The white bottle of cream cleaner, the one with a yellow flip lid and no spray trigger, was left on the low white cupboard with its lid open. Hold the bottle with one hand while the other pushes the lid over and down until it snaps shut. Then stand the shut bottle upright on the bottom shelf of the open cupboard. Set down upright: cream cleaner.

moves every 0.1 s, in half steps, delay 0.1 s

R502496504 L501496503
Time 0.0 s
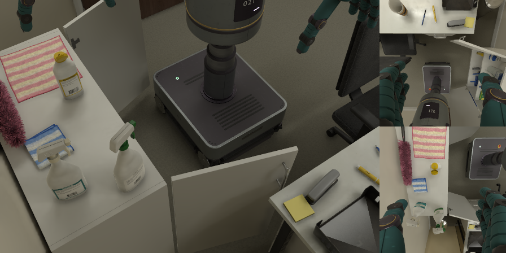C554 R414681484500600501583499556202t500381732i537616735m500616735r463616735e452559584 L603698481500600500417500444202t500620732i537383734m500383734r463383734e604570585

R501498506500502500500t500506500i500494500m500494500r500494500
R500500510497506501500t500511500i500489500m500489500r500489500
R500504517494510501500t500511500i500489500m500489500r500489500
R503508524493516500500t500509499i500489499m500489499r500489499 L501496506
R506514531488522499500t500507499i500489499m500489499r500489499
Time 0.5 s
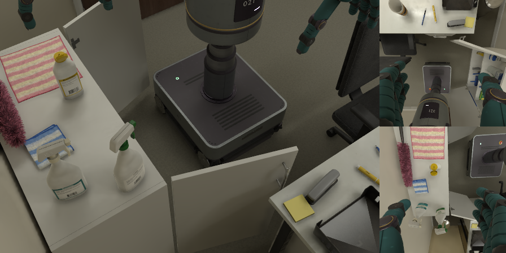C554 R414683486500600499586501551185t500392732i537605735m500605735r463605735e451559587 L603698481500600501417500445202t500620732i537383734m500383734r463383734e604570585

R507520536487526501500t500506500i500489500m500489500r500489500
R507520539486528500500t500506500i500488500m500488500r500488500
R505520538487530498500t500508500i500487500m500487500r500487500
R505520538488530499500t500508500i500488500m500488500r500488500
R507520536488528499500t500509500i500488500m500488500r500488500
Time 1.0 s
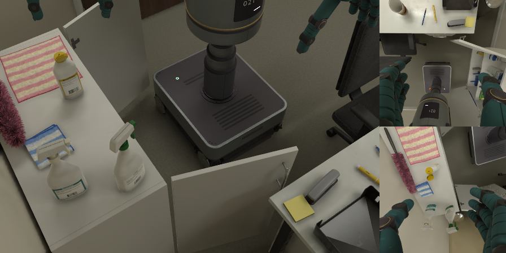C554 R415689494497599487596506525156t500402732i537586734m500586734r463586734e449560603 L603698481500600501417500444202t500620732i537383734m500383734r463383734e604570585

R508520537488528499500t500509499i500488500m500487500r500487500
R507522539488528499500t500510499i500488500m500488500r500488500
R505526538488528499500t500511500i500488500m500488500r500488500
R504530537488528499500t500511500i500488500m500488500r500488500
R501538534488530499500t500511500i500488500m500489500r500489500
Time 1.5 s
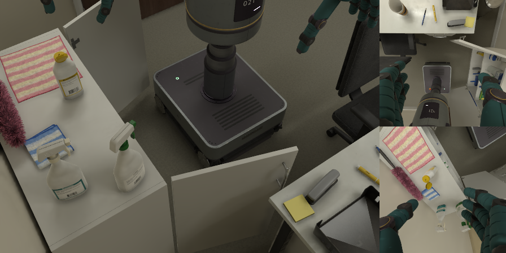C554 R417697503491597477600508497125t500415732i537569734m500568734r463568734e454559617 L603698481500600501417500445202t500620732i537383734m500383734r463383734e604570585

R502546533491530499500t500512500i500495500m500495500r500495500
R500556532493530500500t500512500i500496500m500496500r500496500
R498566530494530498500t500511500i500498500
R496574531494530498500t500512500
R492580529497530498500t500502500i500497500m500498500r500498500
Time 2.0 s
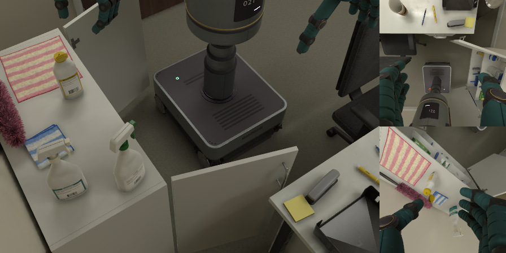C554 R416713510484595472594506467101t500431732i537560734m500560734r463560734e461556613 L603698481500600500417500445202t500620732i537383734m500383734r463383734e604570585

R490586525498528499500t500507500i500494500m500494500r500494500
R491588520498526499500t500504500i500499500m500499500r500499500
R493570517499520497500t500507500i500498500m500498500r500498500
R495536511501510498500t500502500i500503500m500503500r500503500
R496514509502504501500m500502500r500502500
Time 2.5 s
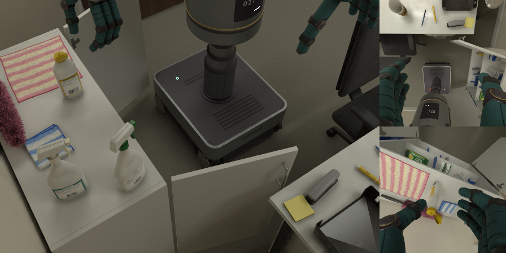C554 R413735515481595474584502445090t500439732i537556734m500557734r463557734e462555585 L603698481500600500417500445202t500620732i537383734m500383734r463383734e604570585

R498508510502504501500
R498512506500504500500
R496512502500502500500
R495512504500504500500 L499498502
R495512507500504500500
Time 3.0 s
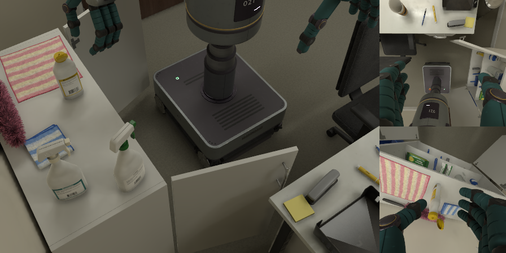C554 R413739516480595475582502442091t500439732i537558734m500558734r463558734e461556578 L603698481500600500417500445202t500620732i537383734m500383734r463383734e604570585

R497512508500504500500
R498510506500504500500
R498510506500504500500
R498512506500504500500
R498516506500504500500
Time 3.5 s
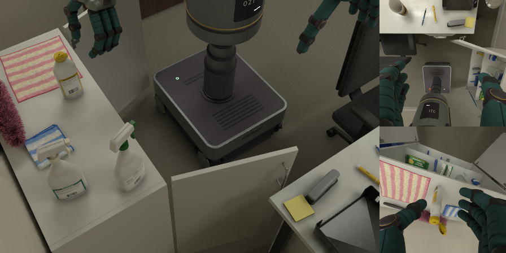C554 R412743517480595476579502439091t500439732i537558734m500558734r463558734e460558572 L603698481500600500417500445202t500620732i537383734m500383734r463383734e604570585

R497518505499506502500
R494520508499508502500
R496520509499508502500e477514474
R494520508502506501500e476516478
R494522508500506500500e472518481
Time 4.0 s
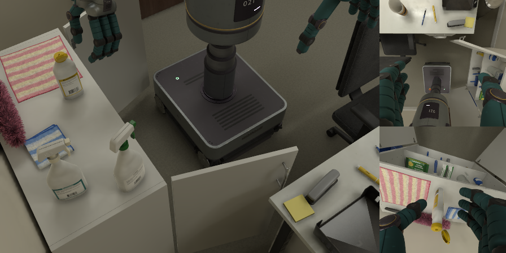C554 R411749518479595477575501434091t500439732i537559734m500558734r463558734e457561564 L603698481500600501417500445202t500620732i537383734m500383734r463383734e604570585

R497528508500508500500e467522474
R496538509498512499500
R494534508498510499500
R499520504498506499500
R500508507
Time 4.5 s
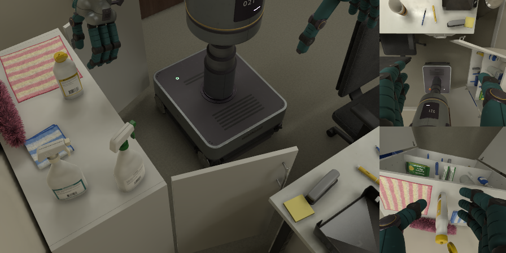C554 R410758519478595479570500428091t500439732i537559734m500558734r463558734e449566558 L603698481500600501417500445202t500620732i537383734m500383734r463383734e604570585

R501500506
hold
hold
hold
hold
hold
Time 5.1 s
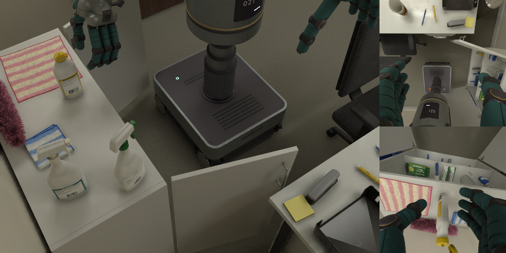C554 R410759519477595478569500428091t500439732i537559734m500558734r463558734e448567556 L603698481500600501417500445202t500620732i537383734m500383734r463383734e604570585

R501494506
hold
hold
R499496504
hold
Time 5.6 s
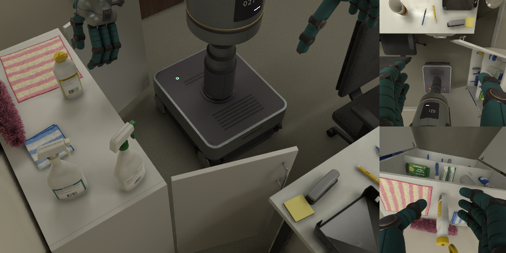C554 R410759520477595478569500428091t500439732i537559734m500558734r463558734e448567557 L603698481500600501417500445202t500620732i537383734m500383734r463383734e604570585

R499498502t500503500i500497500m500497500r500497500
R490502493498500503500t500505500i500495500m500495500r500495500
R478506482494500505500
R464514471488500511500t500505500i500495500m500495500r500495500
R454520461483500517500t500505500i500495500m500495500r500495500
R450524456480500522500t500505500i500495500m500495500r500495500
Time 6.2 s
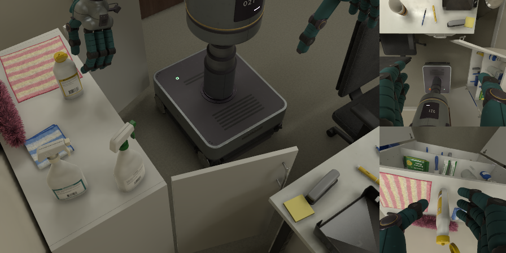C554 R404762514472592473569500428081t500444732i537553735m500553735r463553735e445570554 L603698481500600500417500445202t500620732i537383734m500383734r463383734e604570585

R450524456476500525500t500505500i500495500m500495500r500495500
R460518467477500523500t500505500i500495500m500495500r500495500
R470512477482500519500t500505500i500495500m500495500r500495500
R482504487488500514500t500505500i500495500m500495500r500495500
R492502494492500509500t500505500i500495500m500495500r500495500
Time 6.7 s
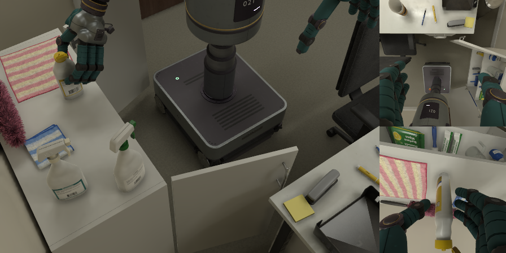C554 R392767504456580458569500428067t500450732i537546735m500546735r463546735e433585541 L603698481500600500417500445202t500620732i537383734m500383734r463383734e604570585

Rt500506500i500495500m500495500r500495500
Rt500506500i500495500m500495500r500495500
R499496502499500502500t500506500i500495500m500495500r500495500
Rt500506500i500495500m500495500r500495500
R501496503t500505500i500495500m500495500r500495500
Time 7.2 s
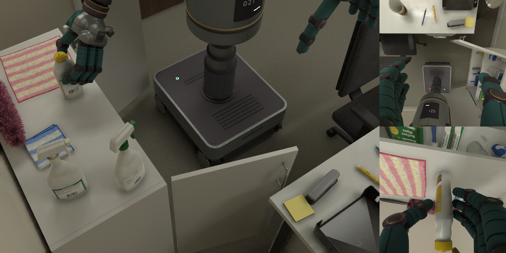C554 R391768503454577456569500428052t500458732i537539735m500539734r463539734e430589539 L603698481500600501417500445202t500620732i537383734m500383734r463383734e604570585

Rt500505500i500495500m500495500r500495500
Rt500505500i500495500m500495500r500495500
Rt500505500i500495500m500501500r500495500
Rt500501500i500495500m500501500r500495500 Lt500487506i500507503m500507503r500507503
Ri500501500r500495500 Lt500440517i500522509m500522509r500522509
